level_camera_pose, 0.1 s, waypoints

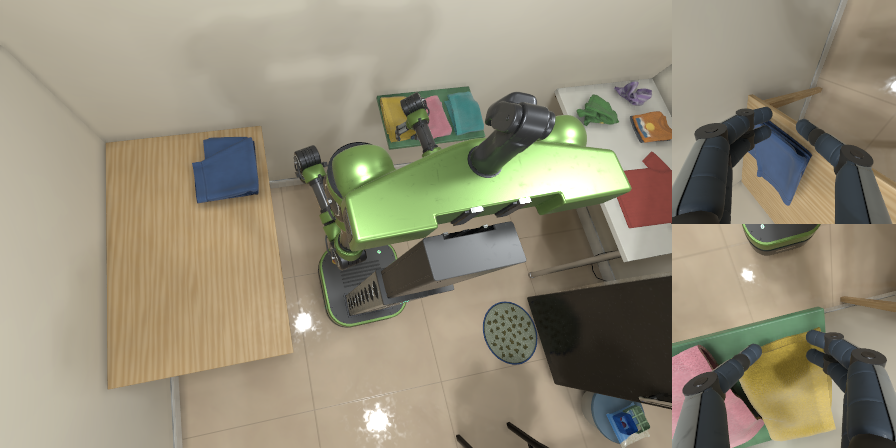R 433 1358 822, -13 99 0, -99 -13 -6, 49, tips 0 -34 146, 12 32 147, -12 32 146. L -27 1312 636, -21 79 58, 27 61 -74, 26, tips 0 22 146, 12 -21 146, -12 -21 146. Base. Camera 1524, 8 95 29, 100 -9 0
R608839455487599500401487494049t500500500i500500500m500500500 L493828409479579558527561426026t500500500i500500500m500500500 B500500500

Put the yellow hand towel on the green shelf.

R608839456481598504402481508050i500501500 L493828409478579558528562426027t500501500i500499500
